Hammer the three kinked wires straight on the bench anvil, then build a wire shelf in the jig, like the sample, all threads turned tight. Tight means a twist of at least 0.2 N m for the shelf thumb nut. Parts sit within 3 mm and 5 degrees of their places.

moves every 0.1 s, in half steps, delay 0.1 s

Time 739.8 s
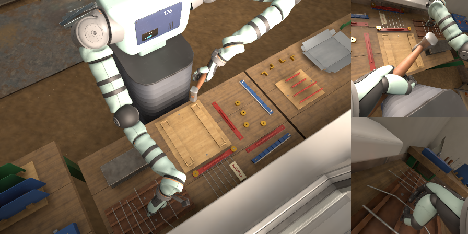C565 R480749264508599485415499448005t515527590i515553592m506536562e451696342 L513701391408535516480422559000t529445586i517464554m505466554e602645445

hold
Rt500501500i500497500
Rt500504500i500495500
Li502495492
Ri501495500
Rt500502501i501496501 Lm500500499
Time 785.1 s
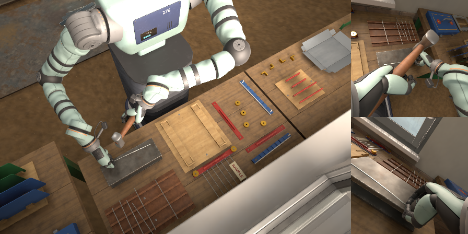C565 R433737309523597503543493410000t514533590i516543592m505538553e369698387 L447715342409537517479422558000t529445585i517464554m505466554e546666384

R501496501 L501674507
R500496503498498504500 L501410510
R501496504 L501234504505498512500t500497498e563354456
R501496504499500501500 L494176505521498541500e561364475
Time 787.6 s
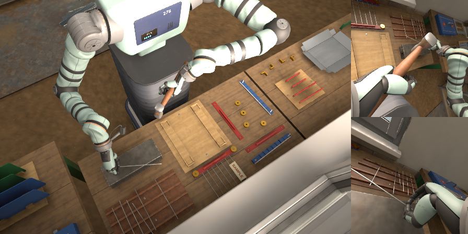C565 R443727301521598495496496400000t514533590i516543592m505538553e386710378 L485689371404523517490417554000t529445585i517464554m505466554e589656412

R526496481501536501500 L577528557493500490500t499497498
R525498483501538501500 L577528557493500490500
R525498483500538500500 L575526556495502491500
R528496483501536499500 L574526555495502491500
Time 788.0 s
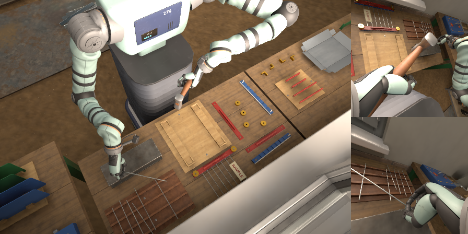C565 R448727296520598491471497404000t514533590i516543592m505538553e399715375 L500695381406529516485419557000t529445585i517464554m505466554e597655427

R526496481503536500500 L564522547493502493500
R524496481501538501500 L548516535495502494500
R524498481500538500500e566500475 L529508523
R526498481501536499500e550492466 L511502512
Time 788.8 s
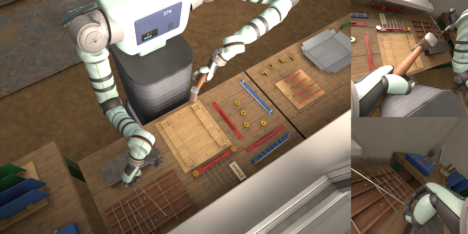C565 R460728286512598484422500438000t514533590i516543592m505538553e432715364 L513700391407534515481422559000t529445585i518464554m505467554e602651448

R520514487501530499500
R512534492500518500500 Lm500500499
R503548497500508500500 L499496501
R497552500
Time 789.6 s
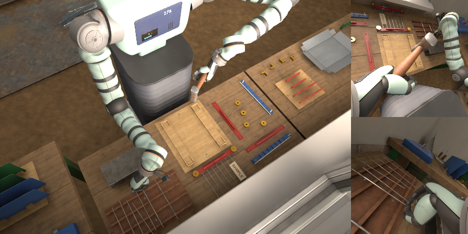C565 R463744284510598483413500451000t514533590i516543592m505538553e436714363 L513700391407534515481422559000t529445586i518464554m505466554e602651448

Lt499497498
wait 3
R499498501 Li500495492
hold
L497496500m500500499
L496496498
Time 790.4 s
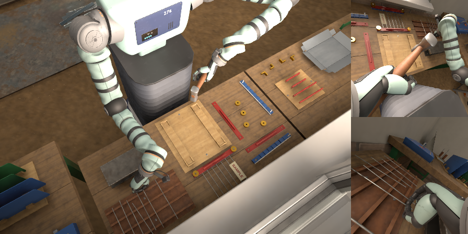C565 R463746284510598483413501451000t514533590i516543592m505538553e434714362 L513700391407534515481422559000t530445586i517464554m504466554e602651448

hold
Li501495492
hold
hold
R499502501494500497500
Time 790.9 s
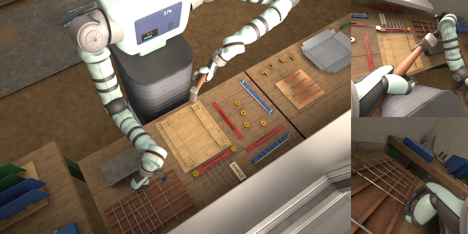C565 R463746284510598483413501451000t514533590i516543592m505538553e434714362 L513700391407534515481422559000t530445586i517464554m504466554e602651448

R497510500489502494500
R497512500490502495500
R497512500493502495500 Lt499497497
R497508500
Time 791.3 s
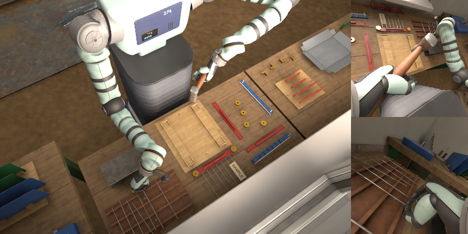C565 R463748283514596477412501452000t514533590i516543592m505538553e431715364 L513700391407534515481422559000t529445586i517464554m504466554e602651448

Lm500501499
hold
Li502495492
Lt499498499
hold
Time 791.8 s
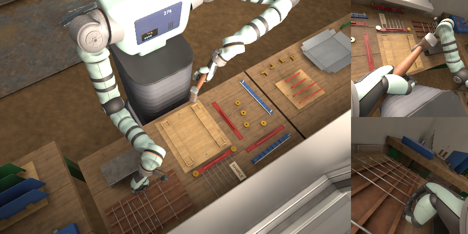C565 R463749283514596476412501452000t514533590i516543592m505538553e431715364 L513700391407534515481422559000t529445585i517464554m504467554e602651448

Li501495492
R497498500 Lm501500499
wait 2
Rt504515490i504486489 Lt500497499i500495492m500499499
Rt501506497i501494497
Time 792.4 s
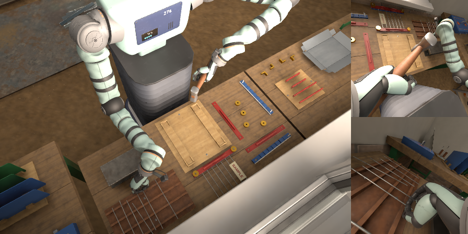C565 R463749283514596476412501452000t514533590i516543592m505538553e431715364 L513700391407534515481422559000t530445585i518464554m505467554e602651448

Rt500499500i500501500
Rt500499500 Lt499497499
Rt500498500i500502500
Rt500497500i500503501
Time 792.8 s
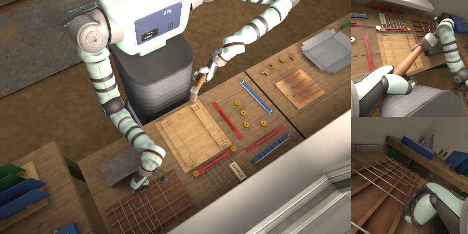C565 R463749283514596476412501452000t514532590i516544592m505538553e431715364 L513700391407534515481422559000t530445586i517464554m505466554e602651448

Rt500494500i499506500m500500501
Ri498509500m500499505
Ri498509499m500498506 Lt499497498
Ri499505499m500499506 Lm499500499
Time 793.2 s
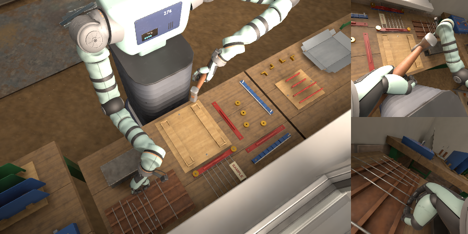C565 R463749283514596476412501452003t514528590i515549592m505537554e431715364 L513700391407534515481422559000t530445586i517464554m505466554e602651448

R499494501i500501500m500500505
R499476501i500499500 Lt498497497
R499452501i500498500
R499426501
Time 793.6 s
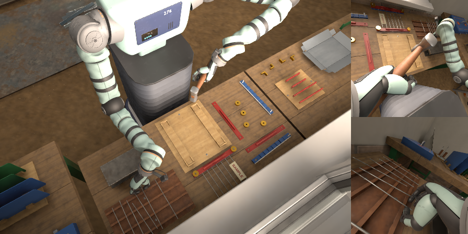C565 R463747283514596476412501452006t514526590i515554592m505536561e431715364 L513700391407534515481422559000t530445586i517464554m504466554e602651448

R499412501e526492490 Lm501500499
R499422501 Lt499497499
R499442501
R499468501 Li501495492
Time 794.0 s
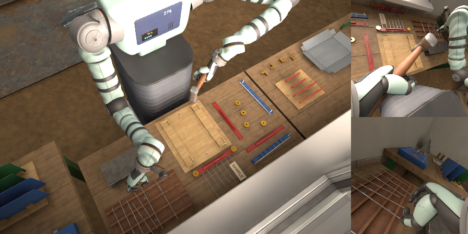C565 R463729283514596476412501452006t514526590i515553591m505536562e438714363 L513700391407534515481422559000t529445585i517464554m505466554e602651448

hold
hold
R500496500
R500484500e499486496 L497486503e497496503
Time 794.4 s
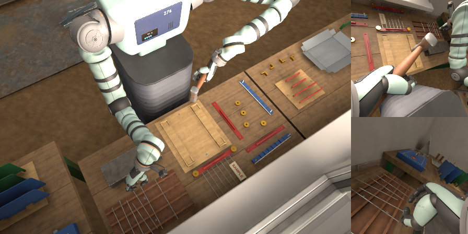C565 R463727283514596476412501452006t514526590i515553591m505536562e438714363 L513700391407534515481422559000t529445586i517464554m505466554e602651448

R499468501e496468496 L497470503e495478507
R497458503e494454500 L497460503e493464507
R497462503e494452500 L497462503e493464507
R497476503e494464500 L499474501e494476505
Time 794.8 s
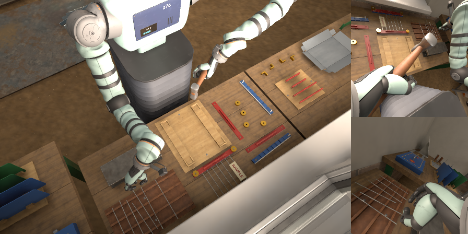C565 R463719283514596476412501452006t514526590i515553591m505536562e438705362 L513693391407534515481422560000t529445586i517464554m505466554e601644449

R499494501
hold
hold
hold
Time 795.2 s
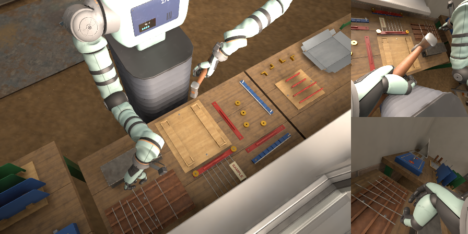C565 R463719283514596476412501452006t514526590i515553591m505536562e437703363 L513692391407534515481422559000t529445586i517464554m505466554e601643449

hold
B500498500
B500489500
B500475500
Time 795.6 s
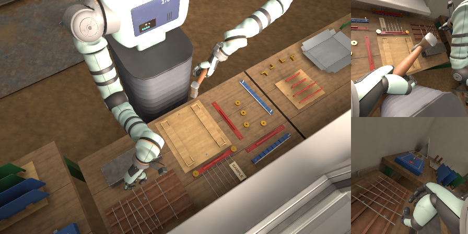C565 R463718283514596476412501452006t514526590i515553591m505536562e437704362 L513692391407534515481422560000t529445586i517464554m505466554e600643449

B500461500
Lm499501499 B500451500
B500445501
B500445501
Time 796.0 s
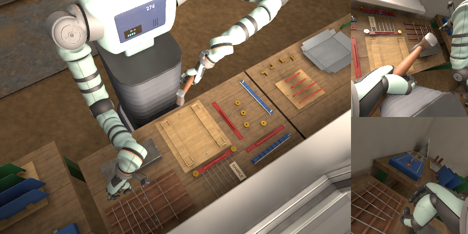C565 R446719273514596476412501452006t514526590i515553591m505536562e423704354 L497692381407534515481422559000t529445586i517464554m504466554e587643440

B500451500
B500461500
Lm501500500 B500473500
B500488500
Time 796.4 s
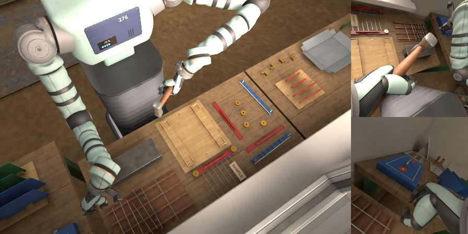C565 R429719262514596477412501452006t514526590i515553591m505536562e406704343 L479692370407534515481422559000t529445586i517464554m504467554e569643430

hold
Lm500499499
Lt500497498
hold
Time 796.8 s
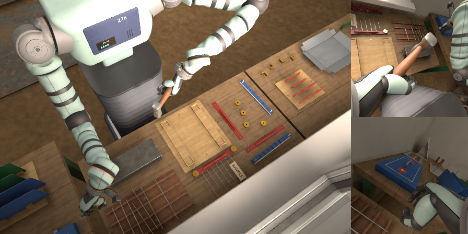C565 R429718262514596476412501452006t514526590i515553591m505536562e403703341 L479692370407534515481422559000t530445586i517464554m504466554e566643428

hold
hold
hold
hold
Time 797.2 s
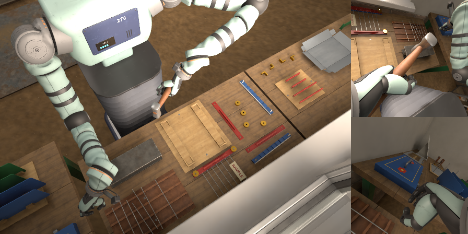C565 R428719262514596476412501452006t514526590i515553591m505536562e403703341 L478692369407534515481422559000t530445585i517464554m504466554e566643428

Lt499497498
Rt501498503i500502504m500500503
Rt501489510i499513511m499502515 Lm501500499
Rt501475513i501527513m498518534
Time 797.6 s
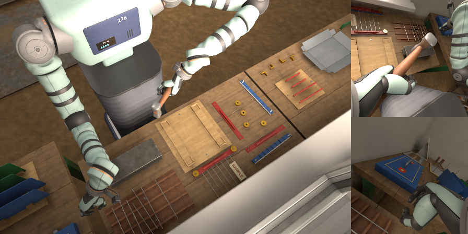C565 R429719262514596476412501452011t515523595i514557597m505536567e403703341 L479692370407534515481422559000t530445585i517464554m505466554e566643428

Rt500472510i502530507m498546538
Rt499476503i503522501m499545526 Lt498497499
Rt498487500i503510499m500534509
Rt498493498i502503499m500517500
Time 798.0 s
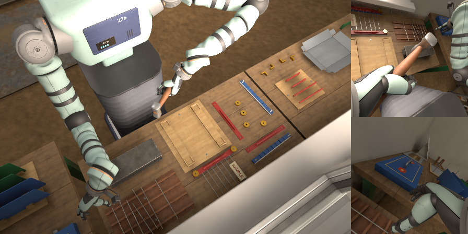C565 R429719262514596476412501452080t514493604i517589604m503582606e403703341 L479692370407534515481422559000t530445586i517464554m505466554e566643428

Rt499497499
Ri500501500 Lm499499499
hold
hold
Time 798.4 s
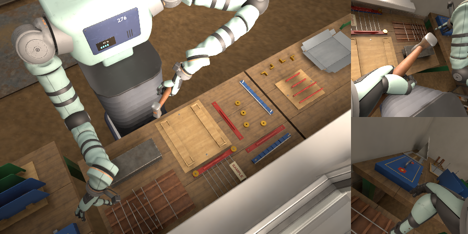C565 R429719262514596476412501452081t513490603i518589604m503590605e403703341 L479692370407534515481422559000t529445586i517464554m505466554e566643428

Lm500500499
R500496500500498500500
R508494500503490500500 Lt499496497
R525490501507476499500
R542486502511460498500
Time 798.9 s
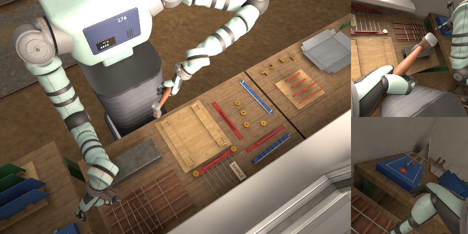C565 R430718262514596478414501449081t513490603i518589604m503590605e403703341 L479692370407534515481422559000t529445586i517464554m504466554e566643428

R559480506514442498500e491488473
R573472512516424499500e488482465
R582466522515408502500e486478461
R589460535515392505500e485474457
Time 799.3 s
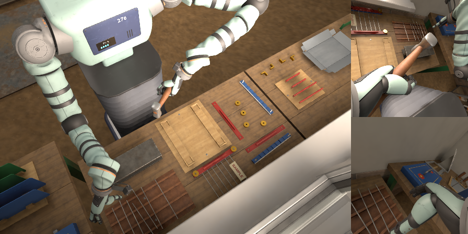C565 R445714264520598499451509414081t513490603i518589604m503590605e401700334 L479692370407534515481422559000t529445585i517464554m504466554e566643428

R590456551511378506500e485470454
R585452566505368509500e484466453 Lt499497498m501500499
R573450580501360507500e483462451
R556450592497356506500e480460451
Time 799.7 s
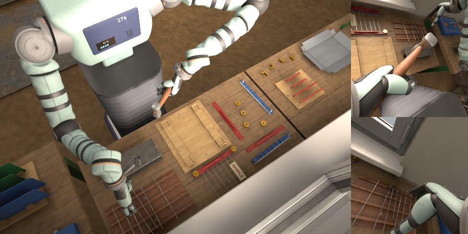C565 R464705277503598517540515410081t513490603i518589604m503590605e397693324 L479692370407534515481422559000t529445585i517464554m505466554e566643428

R541454598493356501500e478456452
R525456602493356495500e479454457
R509458600495362491500e482452459 Lm500500499
R497462595495370486500e482454462
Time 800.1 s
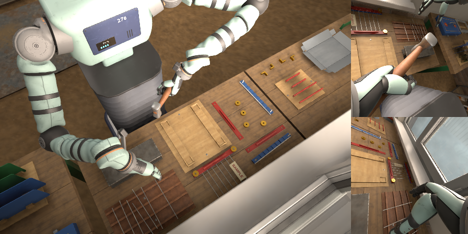C565 R472697295488599507597513480081t513490603i518589604m503590605e394685316 L479692370407534515481422559000t529445585i517464554m505466554e566643428

R487462590498380480500e480456466
R480464583504394478500e482458471
R477464573507410475500e484460477
R477468561510424475500e485466481
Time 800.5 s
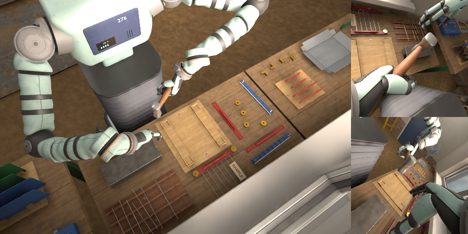C565 R470689315501600497576501565081t513490603i518589604m503590605e389676309 L479692370407534515481422559000t529445585i517464554m505466554e566643428

R479472551512440478500e489470485 Lm499500499
R481476539511454482500e492478488
R486480526508468485500e496484493
R492488515506482492500e499490496 Li502495493
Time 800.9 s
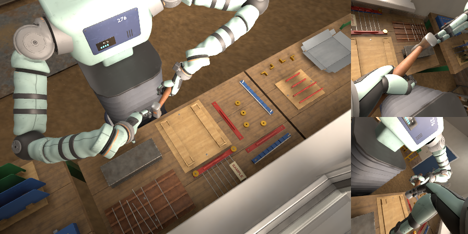C565 R466683326517598508537486592081t513490603i518589604m503590605e386669306 L478692370407534515481422559000t529445585i517464554m504466554e566643428

R497492508 Lt500498499
hold
R497498503500500500500 Lm501500499
hold
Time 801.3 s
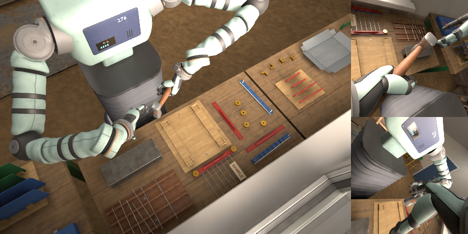C565 R466682328520597512529483594081t513490603i518589604m503590605e386668305 L478692370407534515481422559000t530445585i518464554m505466554e566643428

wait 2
Li500495492
hold
Lt498497499
hold
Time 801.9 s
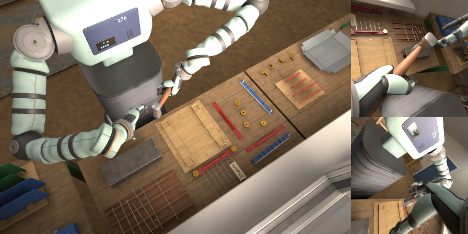C565 R466682328520597512529483594081t513490603i518589604m503590605e386668305 L478692370407534515481422559000t530445586i518464554m505466554e566643428

hold
Lt499497498
hold
hold
hold
Li500495492m499500499
hold
hold
hold
Lt499497498
Lm501499499
hold
Li501496492
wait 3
